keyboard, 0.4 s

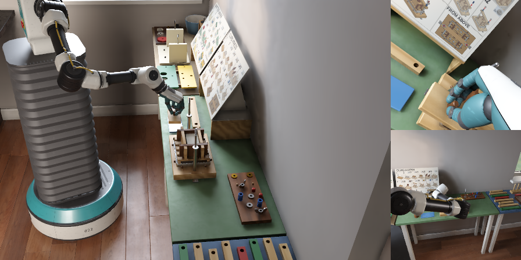R -63 1032 1629, 1 100 0, 99 -1 12, 3, tips 15 37 124, 24 54 125, 6 56 126, -10 43 56, -22 42 51. Base. Camera 1195, 2 57 82, 100 -3 0

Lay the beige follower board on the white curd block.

> d31 r5 s85 q3 x3 thumb 0 1 0
